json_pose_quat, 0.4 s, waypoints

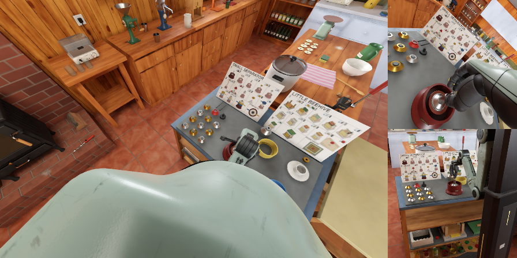R 493 -40 181, 5 -4 -100, 99 -10 5, 25, tips 19 34 148, 31 77 150, 8 77 149, -13 50 70. Base. Camera 89 34 852, 45 26 -85, 50 -87 0
{"arm": {"position": [0.493, -0.040, 0.181], "rotation": [0.028, 0.741, 0.670, 0.005], "gripper": 0.025, "thumb": [0.019, 0.034, 0.148], "index": [0.031, 0.077, 0.150], "middle": [0.008, 0.077, 0.149], "ring": [-0.013, 0.050, 0.070]}, "base": [0.000, 0.000, 0.000]}

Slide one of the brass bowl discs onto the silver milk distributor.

{"arm": {"position": [0.495, 0.043, 0.204], "rotation": [0.020, 0.693, 0.721, 0.001], "gripper": 0.059, "thumb": [0.019, 0.016, 0.148], "index": [0.031, 0.096, 0.150], "middle": [0.009, 0.096, 0.149], "ring": [-0.013, 0.048, 0.078]}}
